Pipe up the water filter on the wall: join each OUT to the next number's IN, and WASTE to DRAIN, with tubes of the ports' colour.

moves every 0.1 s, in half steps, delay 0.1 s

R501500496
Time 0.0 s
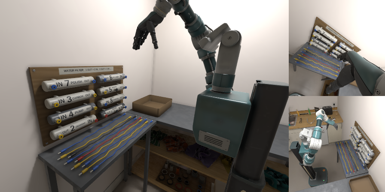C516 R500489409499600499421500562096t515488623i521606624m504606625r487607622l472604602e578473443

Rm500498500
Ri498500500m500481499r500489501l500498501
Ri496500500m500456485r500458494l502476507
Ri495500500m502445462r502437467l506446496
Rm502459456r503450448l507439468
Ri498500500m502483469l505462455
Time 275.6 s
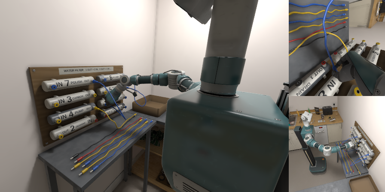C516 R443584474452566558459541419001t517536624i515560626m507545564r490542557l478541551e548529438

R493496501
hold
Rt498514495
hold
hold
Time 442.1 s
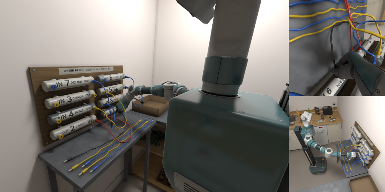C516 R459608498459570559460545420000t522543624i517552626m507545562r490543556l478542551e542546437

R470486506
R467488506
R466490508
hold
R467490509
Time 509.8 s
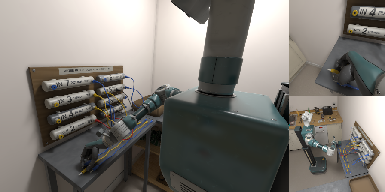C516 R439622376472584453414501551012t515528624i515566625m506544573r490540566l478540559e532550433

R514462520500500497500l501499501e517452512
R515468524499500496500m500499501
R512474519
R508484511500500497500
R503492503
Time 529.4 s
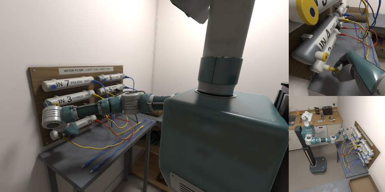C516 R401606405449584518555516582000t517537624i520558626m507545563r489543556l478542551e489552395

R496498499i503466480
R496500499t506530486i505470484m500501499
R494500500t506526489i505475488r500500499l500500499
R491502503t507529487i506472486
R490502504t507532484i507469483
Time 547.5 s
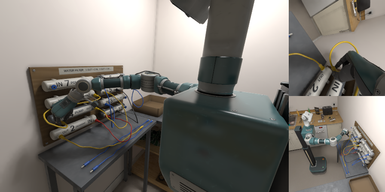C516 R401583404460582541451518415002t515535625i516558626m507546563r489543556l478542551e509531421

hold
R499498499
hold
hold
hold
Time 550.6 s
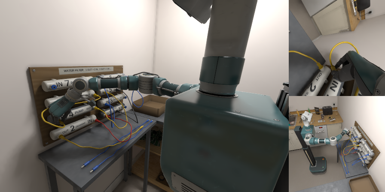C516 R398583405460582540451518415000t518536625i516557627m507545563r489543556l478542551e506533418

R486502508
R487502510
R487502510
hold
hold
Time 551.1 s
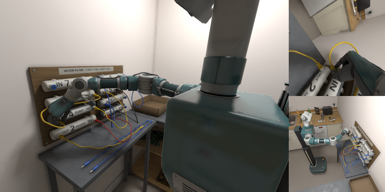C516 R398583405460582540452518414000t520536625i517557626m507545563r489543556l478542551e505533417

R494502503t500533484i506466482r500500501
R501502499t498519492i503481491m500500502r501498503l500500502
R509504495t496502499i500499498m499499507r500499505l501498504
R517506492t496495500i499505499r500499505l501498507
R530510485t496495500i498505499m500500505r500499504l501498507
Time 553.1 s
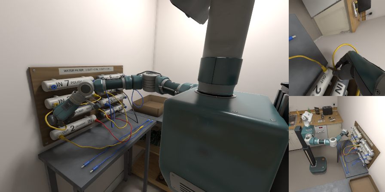C516 R404585402460582541451518415000t515538626i516557626m506544574r490540566l478539560e512530422

Ri501492498
Rt500509497i501492497
Rt501520493i503483493m500500497r500501498l501501498
Rt502525491i504479491r500500497l501500497
R499498499t501517494i503484494m500500497r500500497l501500497
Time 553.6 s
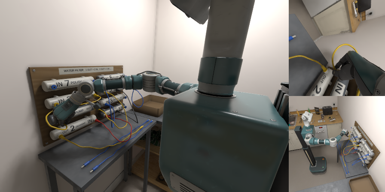C516 R404585403460582541451518415000t516539625i517553626m506544573r490540565l479539559e512530422

Rm500500497r500500497l501500497
R494498500t501519493i503482493m500500497r500500497
R493498501t499517494i500484494m500500497r500500497l500500498
R493498501t500518494m500500497r500500497l500500498
Rt501521492i503481492m500500497l500500498
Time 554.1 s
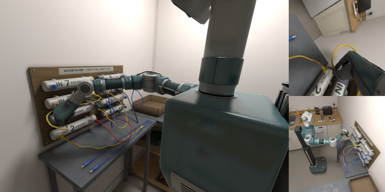C516 R404585403460582541451518415000t516539625i516553626m506544568r490540560l479539555e511531422

Rt501524490i504478490m500500497r500501498l500501498
Rt501527488i504476488m500500497r500501498l500501498
Rt501530487i503474487
Rt502532485i505471485m500501498r500501499l500501499
Rl500501499
R490496504r499501499
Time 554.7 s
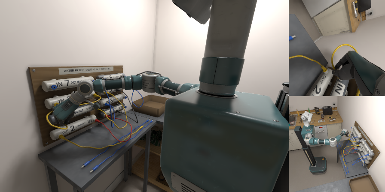C516 R404585403460582540451518415000t516539625i517552626m507544563r490541557l478541552e511531422

R486496505r499501499
R484494507r499502499
R483494508
R480494511r500501500
R480494511
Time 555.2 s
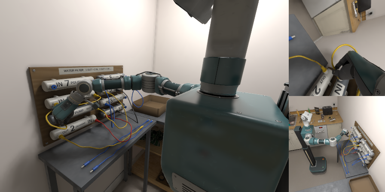C516 R403585402461583540451518415000t517539625i517551625m506545563r490543556l478541551e509531421

R480494511
hold
R481496512
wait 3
R481494512
R480494514
R477496514
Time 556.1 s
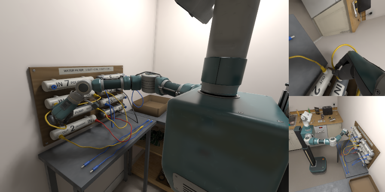C516 R403585402461583540452518415000t517539625i517550625m506545563r490543556l478541551e509532420

R476498515
R476498518
hold
R477496519
hold
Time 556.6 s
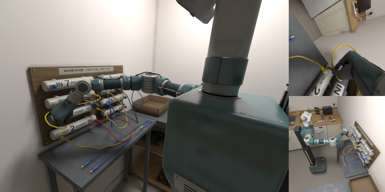C516 R403585402461583540452518414000t518539625i517550625m506545563r490543556l478541551e508532420

R476496518
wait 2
R476492518
hold
R474492516
R473494518
R471496519
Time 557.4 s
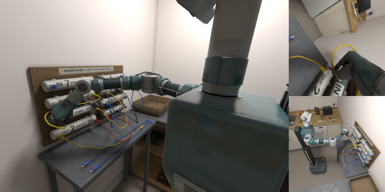C516 R403585402461583540452519414000t518539625i517549625m506545563r490543556l478541551e508532420

R471498522
R471496522
R474496519
hold
R476494515
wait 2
R483494511t500529487i504478488m500500501r500500501
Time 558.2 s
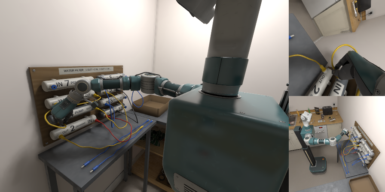C516 R402585403461583540452519414000t518539625i517549625m506545563r490543556l478541551e507532419

R490492507t498514494i501492496m500499505r500499502l500499501
R496492504t497496498i498510500m500499509r500499505l501498505
R500488500t497489499i498516500m500501507r500498505l501498508
R503480497t497489499i498516500m500500506
R514472492t497490500i498512500r500500502
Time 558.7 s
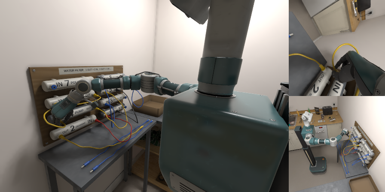C516 R401583404460582541451518415009t516530624i516563625m507545572r490541562l479539558e509531421

R524460491t499497500i499503500r500500502l500500502e518470510
R531452495i500499500m500500501r500500502l500500502e524466513
R538446499t500502500r500500502
R548444504r500500502l501500500
R563450511500506500500
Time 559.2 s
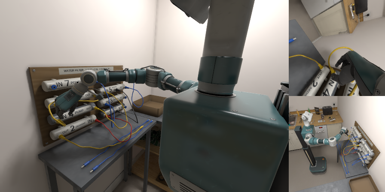C516 R409572403459582541451518415012t515528624i515566625m507544574r490541564l478539560e515524424

R576462516501510501500r500499501l500500499
R577476517501512501500r500499501
R569486514501512499500e560480522
R555492511501512499500
R542494506501510501500
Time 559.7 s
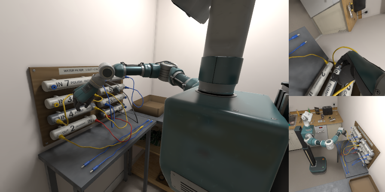C516 R429564408463581546442519420012t515528624i515566625m507544574r490540566l478539560e535516433

R525498503l501500500
hold
hold
hold
hold
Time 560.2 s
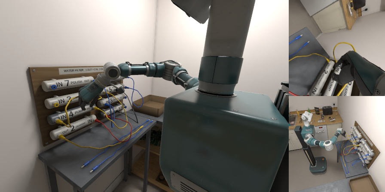C516 R432564409463580547440518422012t515528624i515566625m507544574r490540566l479539560e538516434

hold
hold
hold
R517500500500504500500
R532500505500508500500
R541502508501512501500
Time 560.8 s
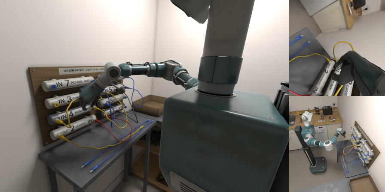C516 R435564409464580547439518423012t515528624i515566625m507544574r490540566l479539560e539516434

R541508511501518501500
R546516516501522501500
R552522522501526501500e548502509
R562526529500530503500e552506508
R567532532500534503500
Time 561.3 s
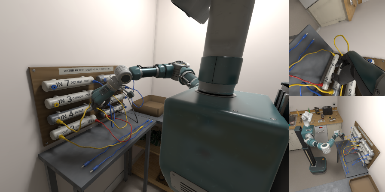C516 R448568414472579554425517436012t515528624i515566625m507544574r490540566l479539560e550516436

R570536535503536503500
R570538535503538503500
R567536535504538504500
R566536534504538504500
R562536532503538506500
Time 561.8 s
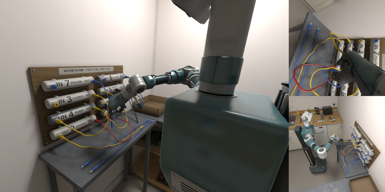C516 R469578426491577563406515469012t515528624i515566625m507544574r490540566l479539560e568524439

R560538531503538506500
R562540532504538504500e538520499
R562540532504538504500
R564542532506538506500
R567546532506538503500
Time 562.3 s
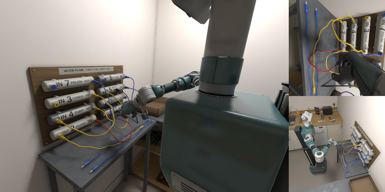C516 R485588434508576565400510500012t515528624i515566625m507544574r490540566l479539560e576529438

R570550535506538503500
R571554540506538503500
R571560542504536504500
R564560544504536504500
R542558546506536503500e493514501
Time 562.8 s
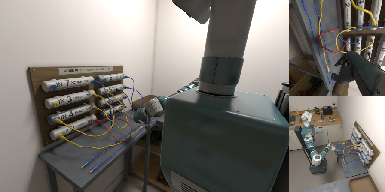C516 R505603445527574562406505534012t515528624i515566625m507544574r490540566l479539560e586537437

R512554550506534500500
R475542552503522500500
R452532551
R450522549501502501500
R460518544
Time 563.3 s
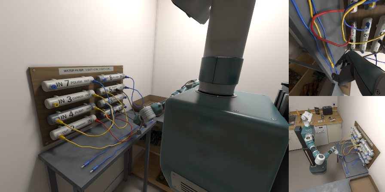C516 R502615459539572557415504553012t515528624i515566625m507544574r490540566l479539560e577540438

R474512542
R485508539
R495506532e497498500
R501502524e500494500
R501500513m499500500
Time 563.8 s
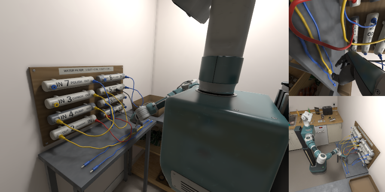C516 R498618470539572557415503553012t515528624i515566625m507544574r490540566l479539560e572542439

hold
R501498499
hold
R503498500t501502500i500499500
R508500511t500504500i500497500
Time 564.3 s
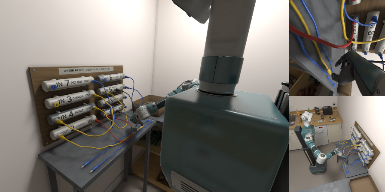C516 R498618471538572557415503553012t515528624i515566625m506544574r490540566l479539560e572541439

R518504527501500501500
R526506542503500503500t500503500i500497500
R532510550t500503500i500497500
R527518543501500501500t500503500i500497500
R519526531t500503500i500496500
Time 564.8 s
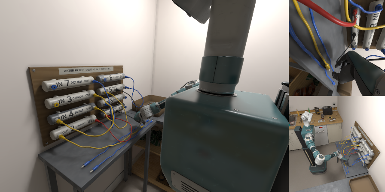C516 R504620481538572558415502553005t515533624i516562625m506544574r490540566l479539560e577542438

R510526516501500501500t500503500i500496500
R503522503t500503500i500496500
R500512497t500503500i500496500
Rt500503500i501496500
Rt500503500i501496500
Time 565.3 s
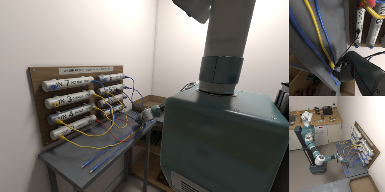C516 R506626485537572559415501553000t515538624i516556625m506544574r490540566l479539560e578544438

Rt500503500i501496500
Rt500496500i499503500
Rt500489500i498511500
hold
hold
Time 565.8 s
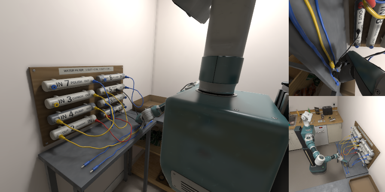C516 R506626485537572559415501553004t515533624i516559625m506544574r490540566l479539560e578544438

hold
hold
hold
hold
R499500496
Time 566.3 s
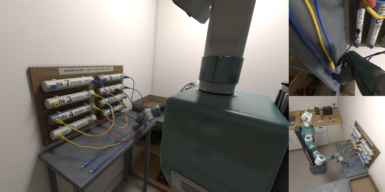C516 R506626485537572559415501553010t515529624i515564625m506544574r490540566l479539560e578544438

R496500493500500503500
R492500486
R491500479e489494503
R485500473e482494504
R484500471e483500503
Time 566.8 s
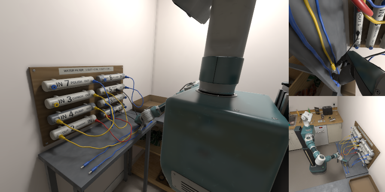C516 R504626482536572559415499553010t515529624i515564625m506544574r490540566l479539560e576544438

R485500473e487506501
R489500477
R495500486
R499500493
hold
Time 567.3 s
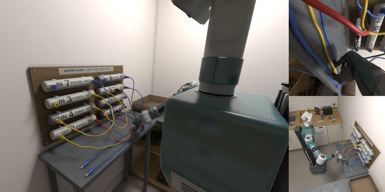C516 R501627477536572559415500553010t514529624i515564625m506544574r490540566l479539560e573545439

hold
R500500497t501504500i501495500
hold
Rt501504500i501494500
Rt500504500i501493499
Ri501493499
Rt500501500i500496499
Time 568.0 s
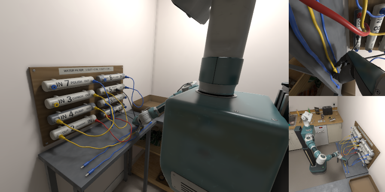C516 R501627477536572559415499553004t515533624i516560626m506544574r490540566l479539560e573545439

Rt500506498i501491497m501500499r500500499l500500499
Rt501511497i502487496m501500497r500500497l500500497
Rt501512496i502486495
Rm500500497r500500497l501500497
Rm500500497r500500497l501501497
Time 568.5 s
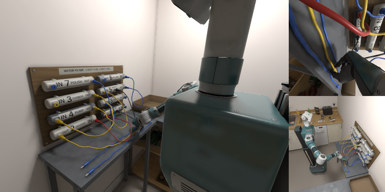C516 R501627477536572559415499553002t515534624i516557626m507544572r490540564l479539557e573545439

Rm500500497r500500497
Ri502487496m500500497r500500497l500500498
Rt501511497i502488496m500500497r500501497l500500498
R501500496m500500497l500500498
R503496497t501510497m500500497r500501498l500501498
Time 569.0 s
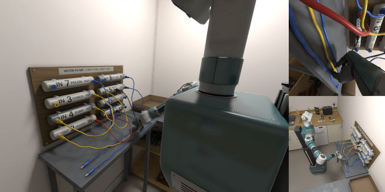C516 R501627477536572559415499553002t515534624i516557626m507544567r490540559l479540554e573545439

R501494499m500500497r500501498
Rt501509498i502490497l500501499
R500496497t501506499i501493498r499502499
Rt501505499i501494498m500500502r499501501l500500501
Rm500500503r500500502l500500502
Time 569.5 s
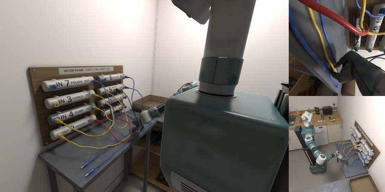C516 R501626476536573559415500553003t515533625i516557626m507544564r490542557l478541551e573544439

Rr500499503
Rm500500502l501499502
R503494497t500510497i501490497
R506484494t501514496i502486495m500500499r500501499l500500499
R510474490499500499500m500500497r500501498l500501498
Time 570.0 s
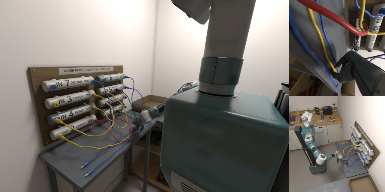C516 R501625476536573559415500553003t515533625i516557626m507544567r490541560l479540554e574544439

R512464486499498499500t501514496r500501497
R512456478496494496500m500501498l500501498
R512452466492490491500
R511448454489488488500
R507444444488486484500t501515495i502485494m500500499r500501499
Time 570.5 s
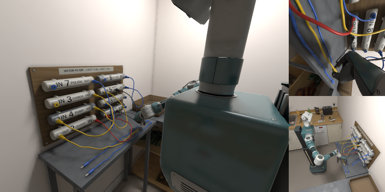C516 R504616472536573558413504549003t515533625i516556626m507545564r490542557l478542551e581540438

R504444435486484483500t501518494i503482493
R501446429485482481500t502521493i504480492
R501448426486482480500t502523491i504477490e499474499
R499448424489482480500t503525490i505475488e487472501
R493452421490482481500t503528488i505473486e482476504
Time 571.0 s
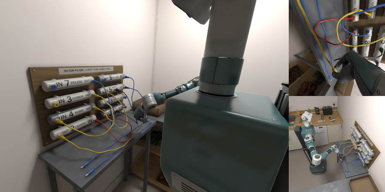C516 R505602455539575554409523534002t515534624i516556626m507545563r490543556l478542551e585534437

R490456421490480481500e470476504
R489458419492480483500
R485460418493480484500i505473487
R482464418495478483500t503524491i505476489
R479466418496478484500t503526489i505474487
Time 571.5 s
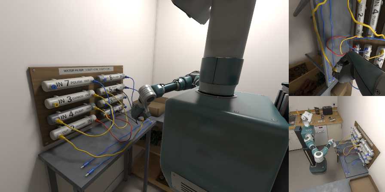C516 R502591434540573556409539514001t515534624i516556626m507545563r490543556l478542551e576528438

R476468418497476486500t503524491i505476489
R473470417499476487500t501516495i503483494m500500499e425466494
R469472419500476489500t501513496i502486495e422464491
R466474419500474489500e418466484
R462474420502472490500
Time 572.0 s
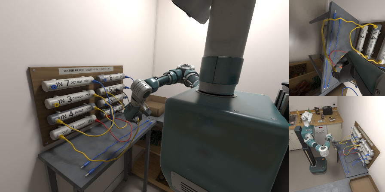C516 R494582413536569563414551494002t515534625i516557626m507545562r490543556l478542551e556519438

R458474424502472490500
R452476430500472492500
R445476434502472493500
R439476439503472494500
R433478448503470494500e438480465
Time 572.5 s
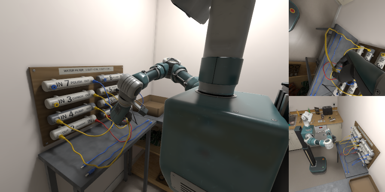C516 R481575394524565572423558473002t515534625i516557626m507545562r490543556l478542551e534512431

R429478458501470496500
R424478470500472497500t501515495i503484494
R421480482499474499500t501517494i503482493
R418482490500474500500t502520493i504479491
R417482497500476500500t502522491i504477489
